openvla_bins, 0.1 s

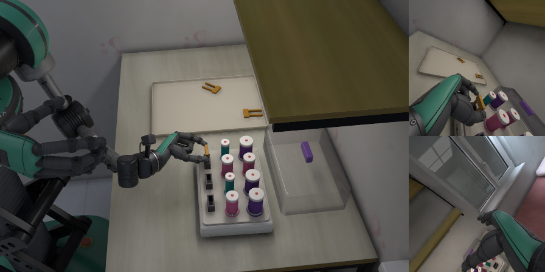R -194 -20 644, 72 -38 57, 67 58 -46, 96, tips 15 -12 123, 21 106 124, 4 106 125, -13 107 122, -28 104 102. L -4 37 1135, 94 19 28, 7 71 -70, 26, tips 13 -17 125, 15 -71 126, 7 -44 68, -10 -41 60, -22 -40 54. Base. Camera 946, -3 -70 -71

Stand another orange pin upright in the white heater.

128 128 128 128 128 128 255 128 128 128 128 128 128 128 128 128 128 128 128 128 128 128 130 120 127 128 127 129 96 128 129 128 128 125 128 128 128 129 128 128 129 128 129 129 128 128 128
